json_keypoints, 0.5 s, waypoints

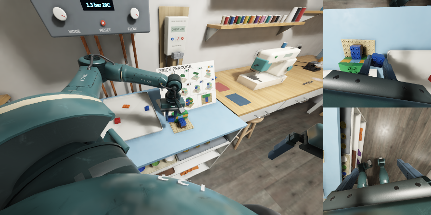R 394 -135 1008, 0 0 -100, 0 -100 0, 110. L 409 287 872, 0 0 -100, -75 66 0, 31. Base. Head 43 42. Camera 90 57 1299, 54 51 -67, 68 -73 0
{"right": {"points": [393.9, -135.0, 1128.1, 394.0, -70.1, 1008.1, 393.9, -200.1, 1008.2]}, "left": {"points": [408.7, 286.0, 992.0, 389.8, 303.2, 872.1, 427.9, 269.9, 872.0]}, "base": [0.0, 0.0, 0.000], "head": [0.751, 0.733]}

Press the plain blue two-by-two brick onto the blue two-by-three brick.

{"right": {"points": [394.0, -135.1, 1128.2, 394.1, -70.2, 1008.2, 394.0, -200.2, 1008.3]}, "left": {"points": [466.2, 243.9, 978.4, 458.5, 248.4, 858.4, 475.8, 238.4, 858.5]}, "head": [0.748, 0.733]}
